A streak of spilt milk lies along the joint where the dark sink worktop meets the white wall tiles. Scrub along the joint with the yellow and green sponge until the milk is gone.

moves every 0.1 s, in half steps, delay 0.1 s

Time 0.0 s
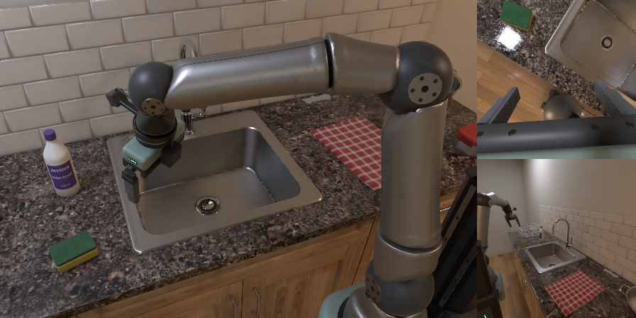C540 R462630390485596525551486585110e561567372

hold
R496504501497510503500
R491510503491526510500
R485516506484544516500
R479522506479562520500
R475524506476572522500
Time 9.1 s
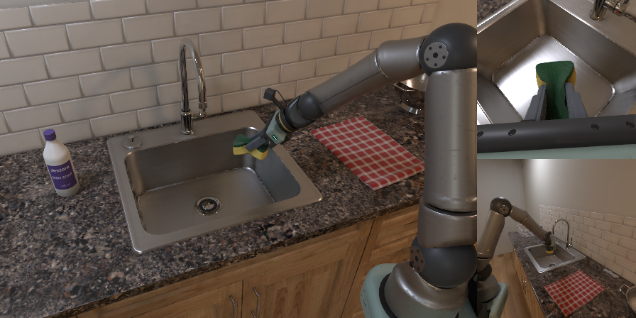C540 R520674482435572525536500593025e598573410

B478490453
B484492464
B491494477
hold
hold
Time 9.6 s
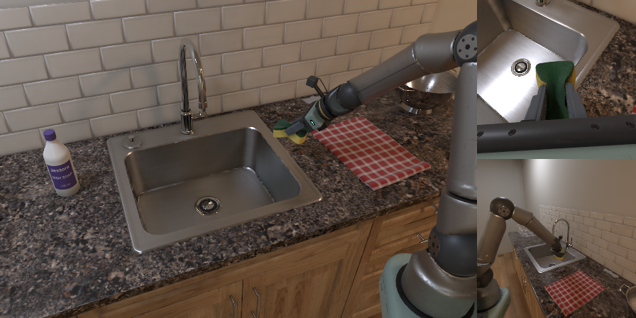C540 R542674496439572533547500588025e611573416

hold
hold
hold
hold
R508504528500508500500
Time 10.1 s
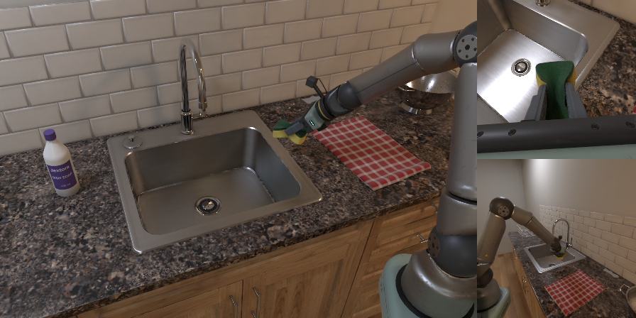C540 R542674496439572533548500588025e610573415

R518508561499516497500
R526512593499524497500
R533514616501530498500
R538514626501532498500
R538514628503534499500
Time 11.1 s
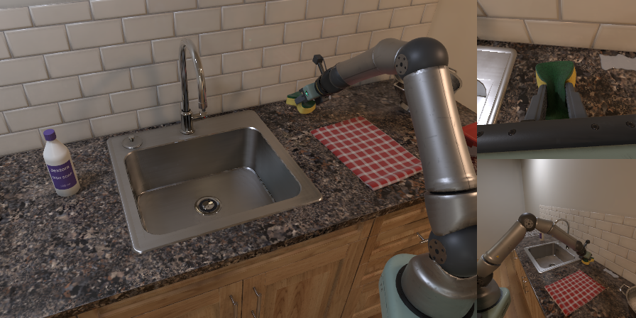C540 R561682560466570563588499548025e595596443

R527508591507524504500
R518504567507518504500
R513502544506512502500
R508500521
hold
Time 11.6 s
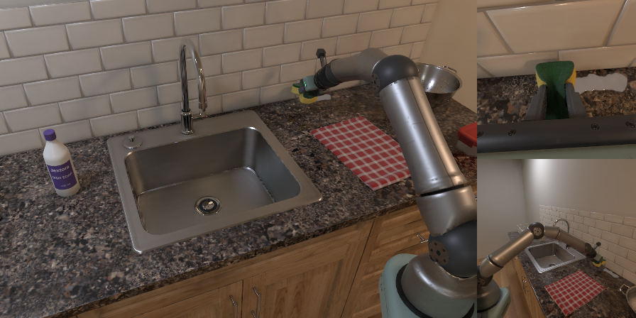C540 R564683573472567569593500538025e589607450

hold
hold
R497518508
R494534517
R490546524
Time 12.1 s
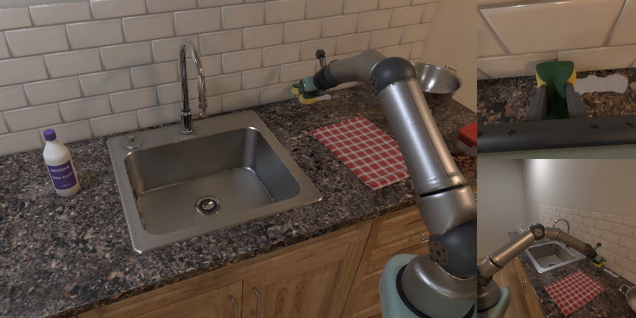C540 R564687575472567569593500537025e589610452

R491546522
R492544516
R496536511
R496526507
R501524504
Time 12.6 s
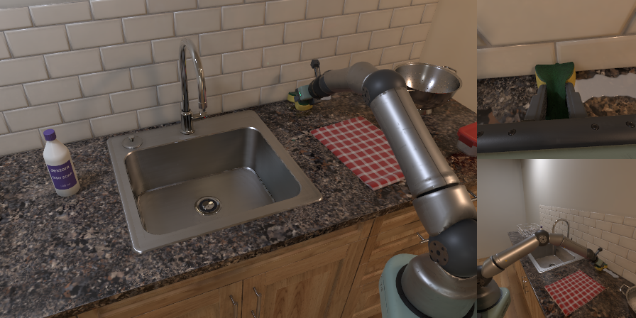C540 R562696579472567569593499537026e589619457

R522520511
R546516519
R572516530e548522520
R593514537e555530524
R603514540e549536523
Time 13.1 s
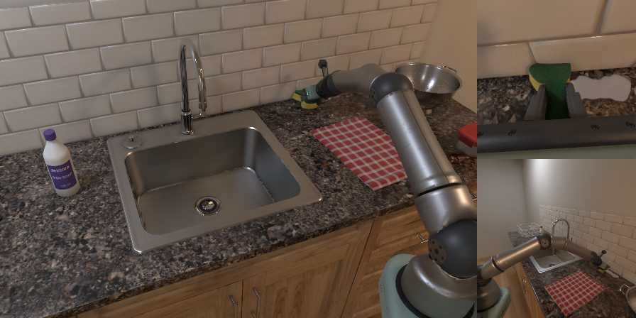C540 R574697584471566569592501538026e598623461

R601514540
R601514540
R599514539
R584514532
R564514523
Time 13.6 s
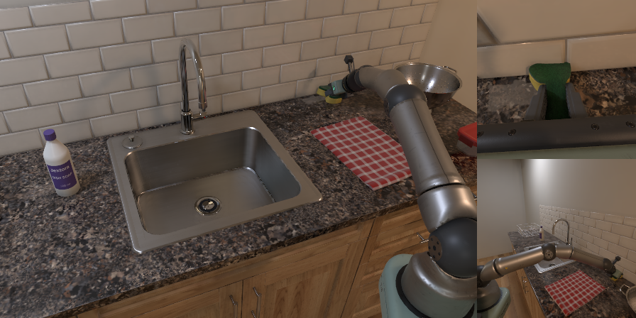C540 R598697594471566569592501538026e610635466

R519514506
R475514487
R439514474499502497500
R415514465
R399514460
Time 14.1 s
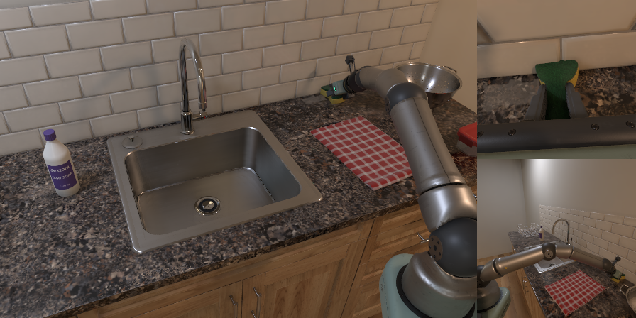C540 R588697590473566570593499536026e605628464

R397514460
R399514460
R401514461
R415514465
R435514474
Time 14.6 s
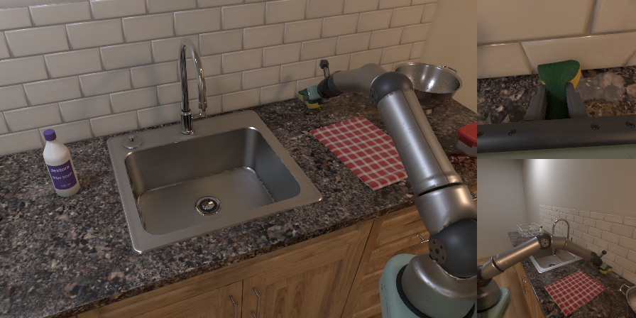C540 R568697581474566570593499536026e592620459

R479514493
R524514510
R558514523
R584514534
R599514539
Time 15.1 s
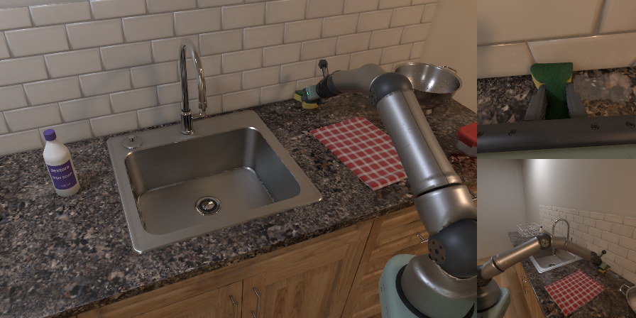C540 R577697585471566569593501538026e597623461

R603514540
R601514540
R597514538
R586514533
R564514523
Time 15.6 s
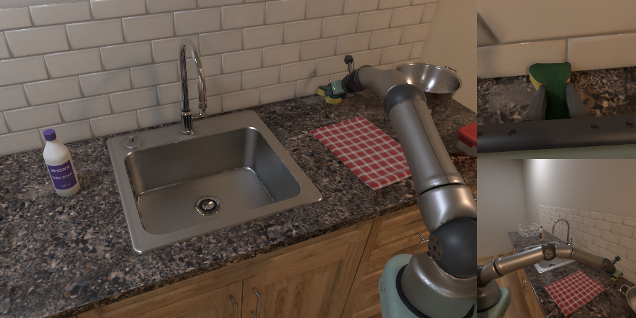C540 R599697594471566569593501538026e610635466

R519514506
R474514489
R439514474
R415514465
R401514461
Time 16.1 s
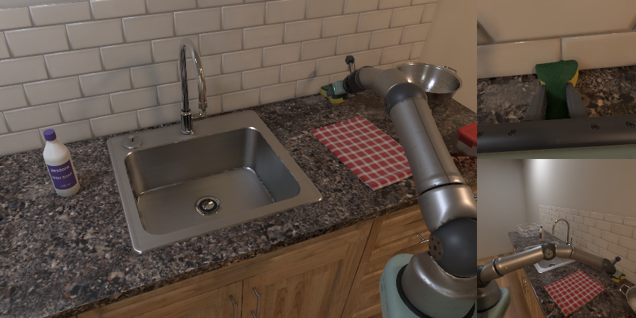C540 R589697590474566570593499536026e605629464

R397514460
R397514460
R401514461
R415514465
R427510472
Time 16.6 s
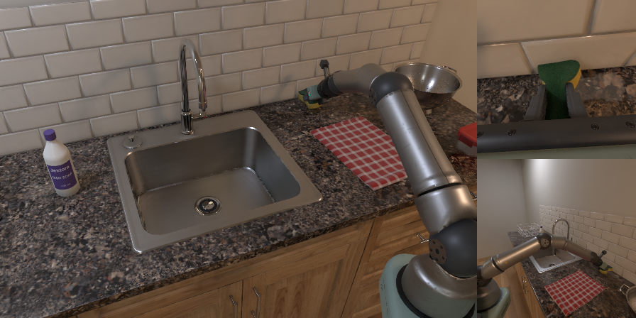C540 R568697581474566570593498536026e592620458

R443490475
R455466477
R472450482
R485450489
R492470493
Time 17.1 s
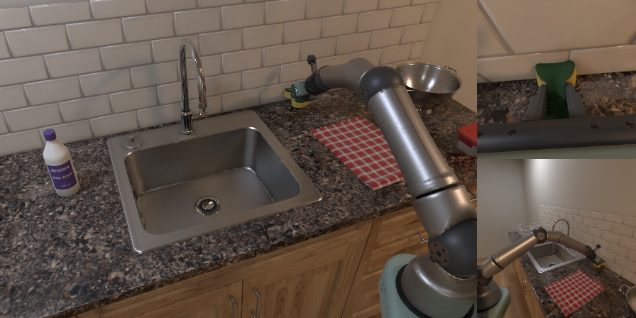C540 R557687576472567569593500537025e585614453

hold
hold
hold
hold
hold
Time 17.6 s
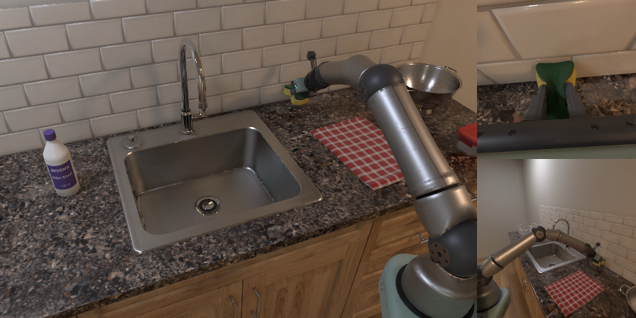C540 R557687576472567569593500537025e584613452

R497500501
hold
R498500499
hold
hold
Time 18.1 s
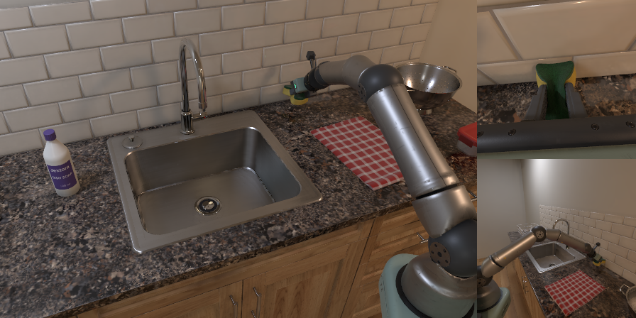C540 R557687576472567569593500537025e584613452

hold
R500488475
R499472447
R492460417498494499500
R482464395495488496500
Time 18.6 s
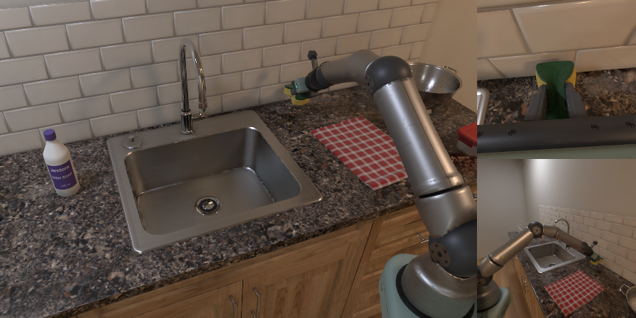C540 R556681565471567568592500539025e587601445

R469470382493482496500
R453480379491476495500e523432438
R447492381492470493500
R443498380492464493500
R438498381491462495500
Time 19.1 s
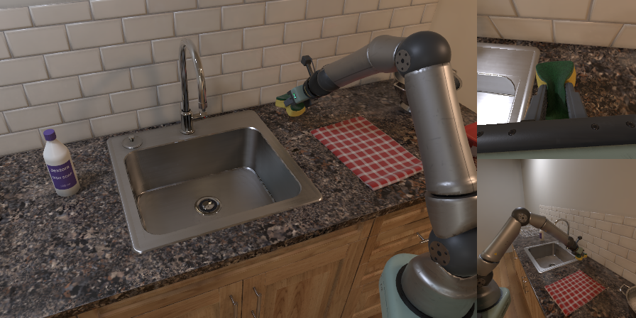C540 R544676532460572556580498560025e593583429

R438498383493464496500
R436498382494464498500
R434498381496462499500
R432498387496464499500
R427500390496464499500
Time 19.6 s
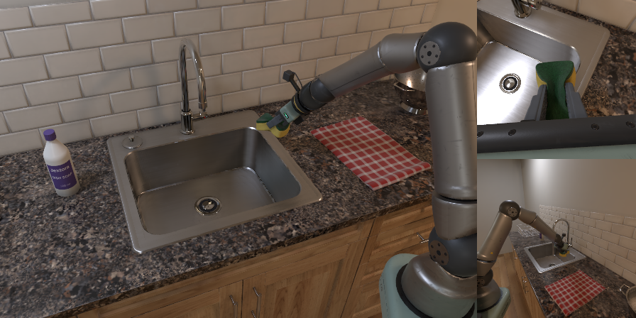C540 R523675497445576535552499586025e596576418

R420502391498464499500
R417500395497466501500e492496487
R415500400497466501500e486500491
R414500404498468499500e477504494
R407502406498468499500e469508498
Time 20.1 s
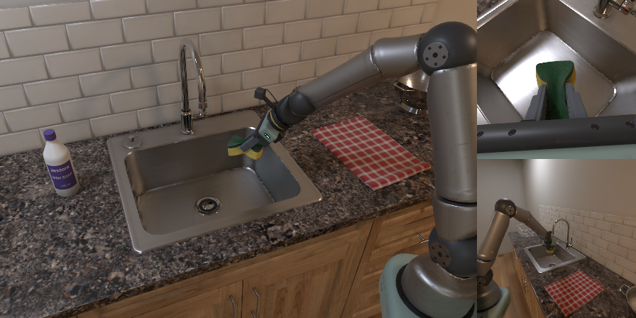C540 R502675471437576516525500597025e592575414

R405502410499468502500
R404502414499468502500
R402500415499470502500
R399502418499472502500
R398502420497472501500
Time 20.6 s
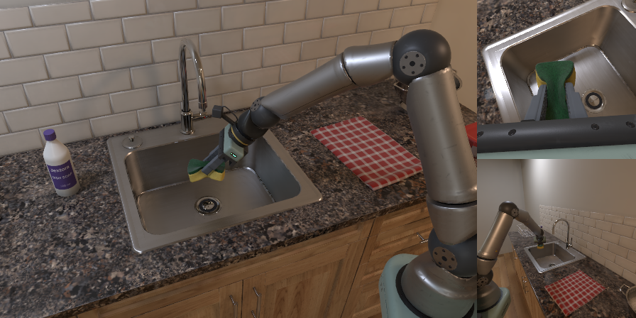C540 R472676444435576494492501600025e579580414

R397502424497470501500
R396504426499472504500
R395504428498472506500
R394502427498472506500
R394502427498474506500
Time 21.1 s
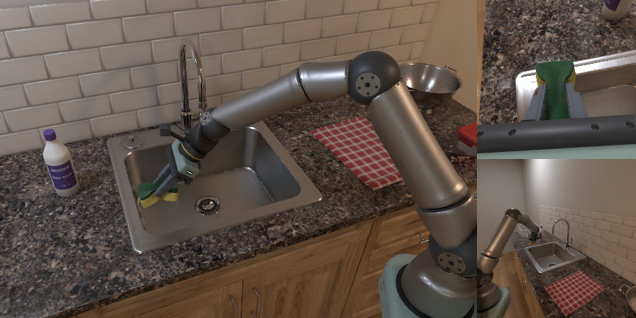C540 R445677426437574477468502595025e559592414

R395504428497474508500
R395504429497474509500
R395510429497474509500
R400528431497478509500
R411548439497482508500
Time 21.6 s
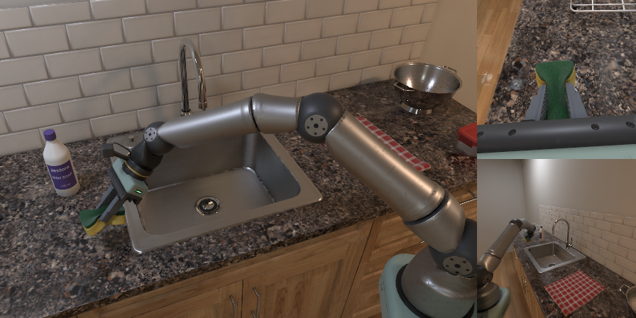C540 R416680405440569460445501584025e537615410

R433562455498490506500
R454566468498496506500
R472552482501498504500
R484536491
R492518497
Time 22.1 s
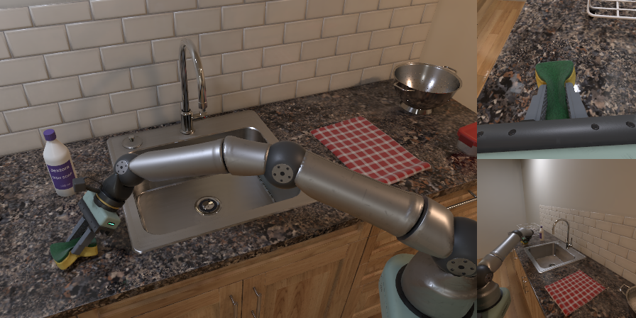C540 R404695397440567456440500580025e526636405

hold
hold
hold
R500500500
hold
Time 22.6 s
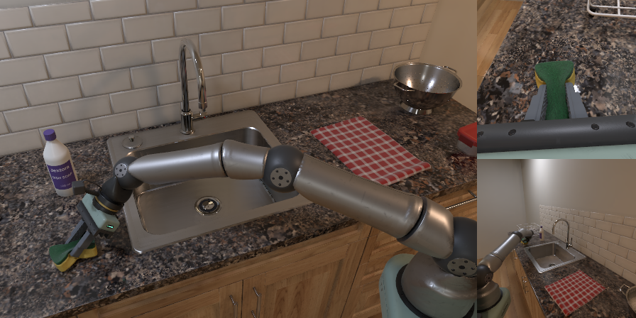C540 R404695397440567456441500580025e526636405

hold
hold
R500500500
hold
hold
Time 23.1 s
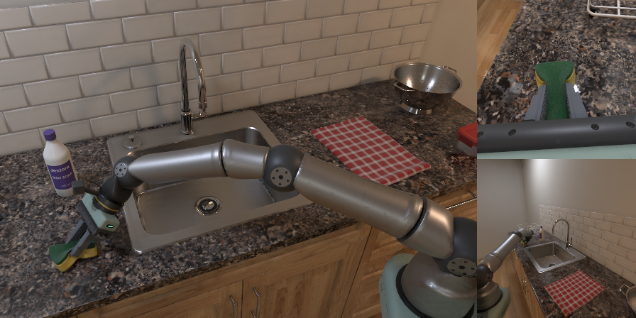C540 R404695397440567456441500580025e526636405

hold
R498502499500500500540
R498502499500500500540
R500502500500500500540
R500498500500500500540
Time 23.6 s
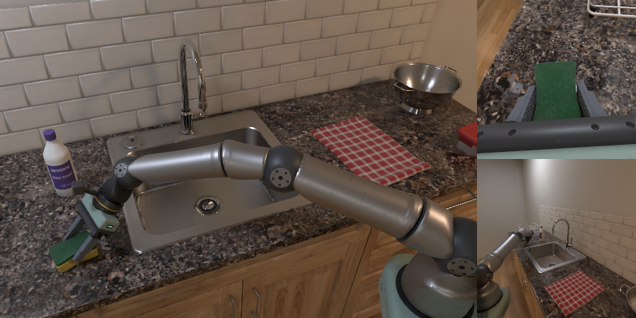C540 R404695397440567456441500580080e526636405

R500498500500500500540
R500500500500500500514
hold
hold
hold
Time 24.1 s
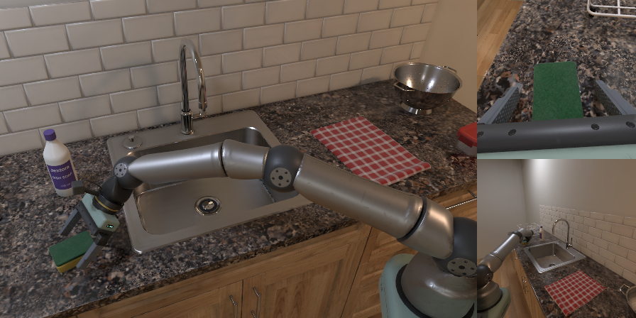C540 R404695397440567456441500580110e526636405

R505490504
R514474509
R525452519
R534434526
R535428526
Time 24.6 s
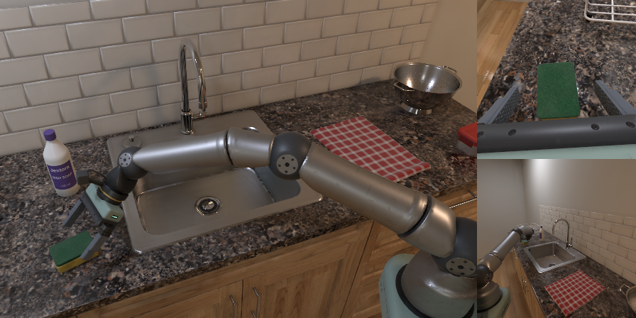C540 R409685401440567456441499580110e531625408

R532436523
R524454516
R515468511
R508484507
R503494503
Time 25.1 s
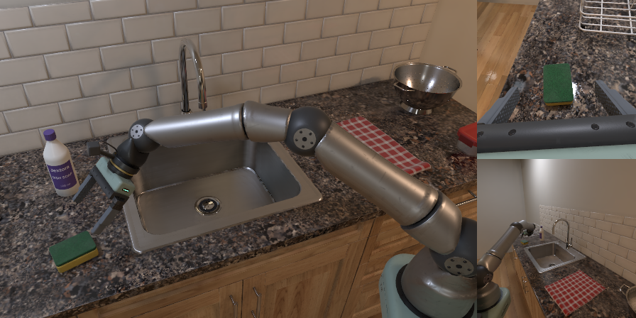C540 R415673405440567456441500580110e536615410

hold
hold
hold
hold
hold
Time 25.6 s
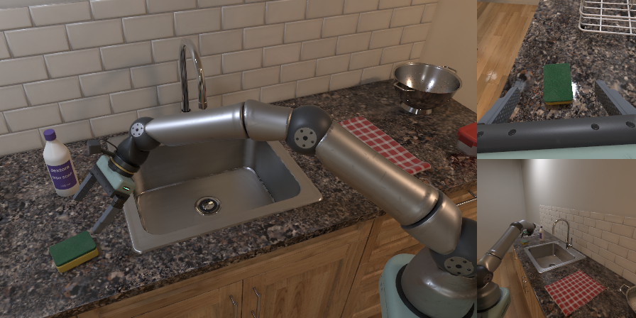C540 R415673405440567456441500580110e536615410

hold
hold
hold
hold
hold
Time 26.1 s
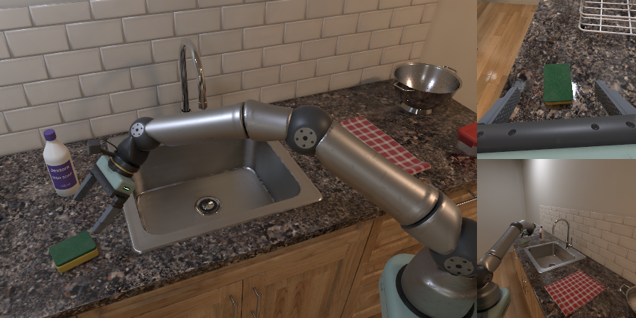C540 R415673405440567456441500580110e536615410

hold
hold
hold
hold
hold
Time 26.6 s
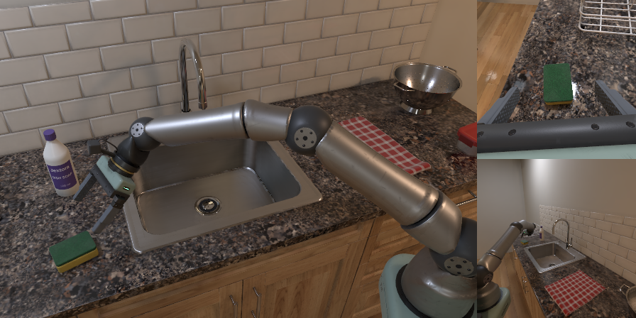C540 R415673405440567456441500580110e536615410

done
